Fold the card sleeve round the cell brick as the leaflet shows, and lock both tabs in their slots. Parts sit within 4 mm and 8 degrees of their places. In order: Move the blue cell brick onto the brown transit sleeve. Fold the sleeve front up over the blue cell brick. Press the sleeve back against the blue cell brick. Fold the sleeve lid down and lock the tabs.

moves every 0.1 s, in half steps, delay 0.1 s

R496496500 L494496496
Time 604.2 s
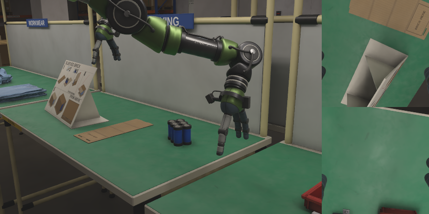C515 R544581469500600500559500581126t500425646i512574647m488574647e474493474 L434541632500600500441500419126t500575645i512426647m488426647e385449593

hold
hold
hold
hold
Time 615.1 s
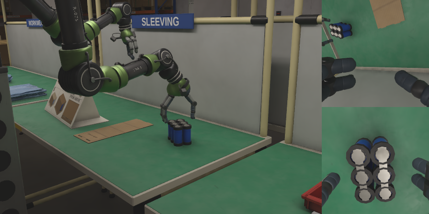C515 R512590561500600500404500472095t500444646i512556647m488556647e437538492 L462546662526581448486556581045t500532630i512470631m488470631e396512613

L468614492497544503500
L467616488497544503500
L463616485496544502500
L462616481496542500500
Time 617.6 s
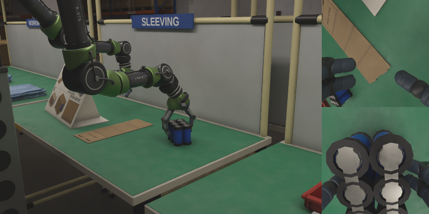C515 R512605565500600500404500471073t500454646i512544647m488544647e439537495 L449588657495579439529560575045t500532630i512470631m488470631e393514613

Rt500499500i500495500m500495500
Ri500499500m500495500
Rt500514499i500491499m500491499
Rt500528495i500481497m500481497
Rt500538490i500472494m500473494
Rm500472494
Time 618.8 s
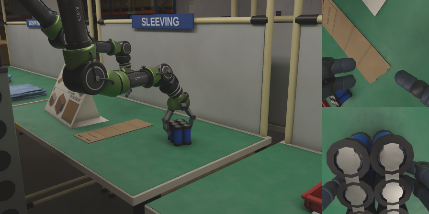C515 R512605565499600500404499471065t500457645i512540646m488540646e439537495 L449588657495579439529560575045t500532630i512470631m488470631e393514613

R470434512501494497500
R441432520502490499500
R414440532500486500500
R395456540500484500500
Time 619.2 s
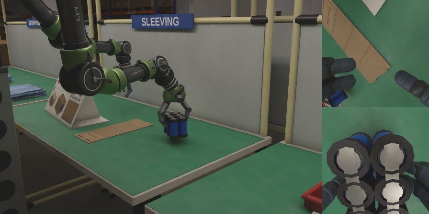C515 R504595568500600500406500467065t500457645i512540646m488540646e436538492 L449588657495579439529560575045t500532630i512470631m488470631e393514613

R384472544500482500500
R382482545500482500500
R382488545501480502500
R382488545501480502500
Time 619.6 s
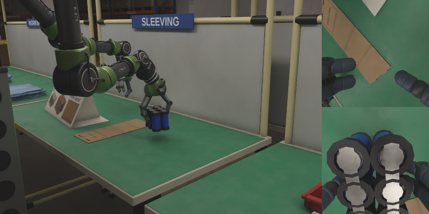C515 R485592576501600500410501457065t500457645i512540646m488540646e433538489 L449588657495579439529560575045t500532630i512470631m488470631e393514613

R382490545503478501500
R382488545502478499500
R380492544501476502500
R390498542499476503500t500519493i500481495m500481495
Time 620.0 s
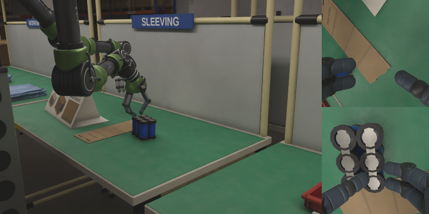C515 R466591584501600501416501446005t500491636i512513640m488513640e433538489 L449588657495579439529560575045t500532630i512470631m488470631e393514613

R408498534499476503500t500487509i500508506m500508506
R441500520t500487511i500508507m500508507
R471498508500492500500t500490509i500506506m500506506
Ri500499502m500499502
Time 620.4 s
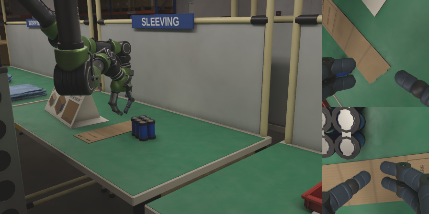C515 R454590589501600500422501437016t500483645i512516646m488516646e433538491 L449588657495579439529560575045t500532630i512470631m488470631e393514613

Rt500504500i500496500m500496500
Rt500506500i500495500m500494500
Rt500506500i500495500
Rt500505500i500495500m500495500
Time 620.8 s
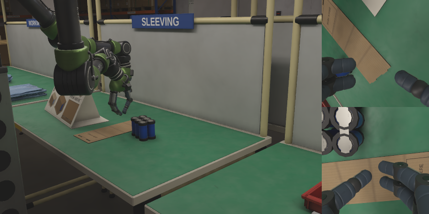C515 R453590589501600500422501437005t500489646i512511647m488511647e433538491 L449588657495579439529560575045t500532630i512470631m488470631e393514613

Rt500498500i500502500m500502500
R510488494500500496500t500488500i500512500m500512500 L502490504502498499500
R523474488503498492500t500479500i500520500m500521500 L506480510503496497500
R547470478502502490500t500475500i500525500m500525500 L513466521506490493500
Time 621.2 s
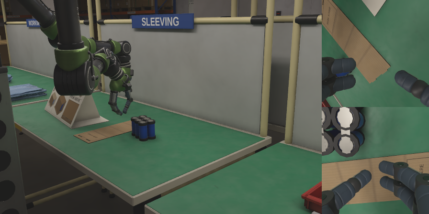C515 R455589589502600501422502437023t500479646i512520647m488519647e433538491 L450587658496579439528559575045t500532630i512470631m488470631e393514613

R568474471500506494500t500473500i500527500m500527500 L518456527508486492500
R585492464497514499500t500473500i500528500m500527500 L519454531509484490500
R590510462498520505500t500481499m500520499 L519456529509484490500
R582522463499524507500 L515462524507486491500
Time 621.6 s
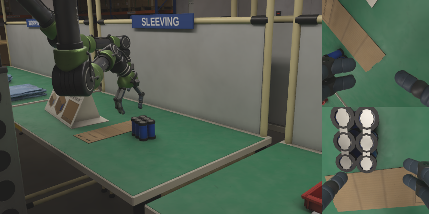C515 R467587583504600500419503442087t500447646i512551647m488551647e433538489 L453580663505582443525554580045t500532630i512470631m488470631e392514614

R569522467501522508500 L512470519506490493500
R545514477502516504500m500502500 L506480510502494495500
R522506486501508502500 L502488506
R506502493
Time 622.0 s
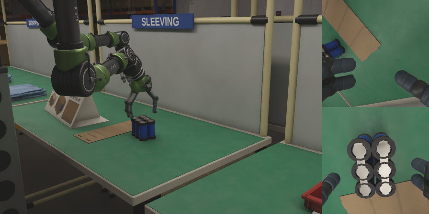C515 R477590579500600500413500451095t500444645i512555647m488556647e433538489 L455577666511583445523552582045t500532630i512470631m488470631e392514614

hold
hold
R498510501
R497522503
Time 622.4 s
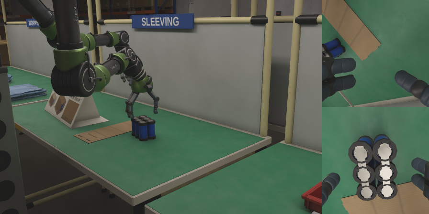C515 R477590579500600500413500451095t500444645i512555647m488556647e433538489 L455576666511583445523552582045t500532630i512470631m488470631e392514614

R496536506
R495546509t500505500i500497500m500496500
R495552509t500506500i500496500m500495500
R495554509t500506500i500496500m500495500
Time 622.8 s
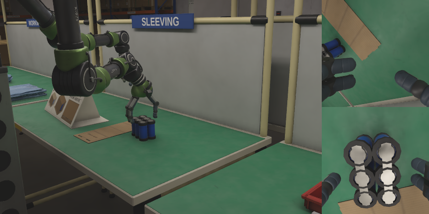C515 R476597581500600500413500451088t500447645i512553647m488553647e433538490 L455576666511583445523552582045t500532630i512470631m488470631e392514614

R494548507t500506500i500496500m500495500
R495538504t500506500i500496500m500495500
R496524502t500506500i500496500m500495500
Rt500505500i500496500m500495500
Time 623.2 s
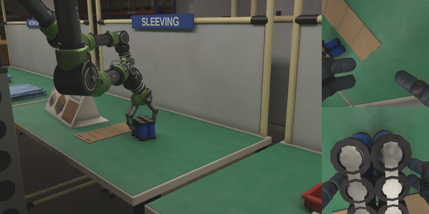C515 R476605582500600500413500451076t500454645i512548647m488547647e434538491 L455577666511583445523552582045t500532630i512470631m488470631e392514614

Rt500505500i500496500m500495500
Rt500500501i500495500m500495500
Rt500499500i500495500m500495500
Ri500495500m500499500
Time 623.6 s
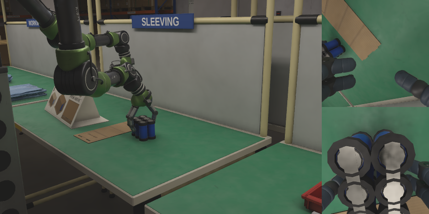C515 R475605582500600500413500451071t500455645i512542647m488542647e434538491 L455577666511583445523552582045t500532630i512470631m488470631e392514614

Ri500495500
Ri500500499
Rt500514499i500491499m500490499
Rt500528495i500480497m500479497
Rt500537490i500472494m500472494
Rm500472494
Rt500536490i500470494m500470494
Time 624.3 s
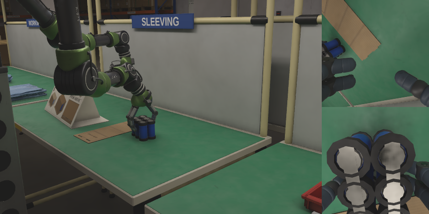C515 R476605582500600500413500451065t500458645i512541646m488541646e434538491 L455577666511583445523552582045t500532630i512470631m488470631e392514614

hold
R499488498
R499472498
R486450504502492499500
R464426513504480498500
R433426522502472499500
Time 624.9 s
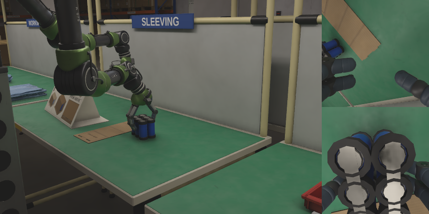C515 R475601582500600500414500449065t500458645i512541647m488541647e433538490 L455577666511583445523552582045t500532630i512470631m488470631e392514614

R401432528502470499500
R389450531500476500500
R395464529
R423476519
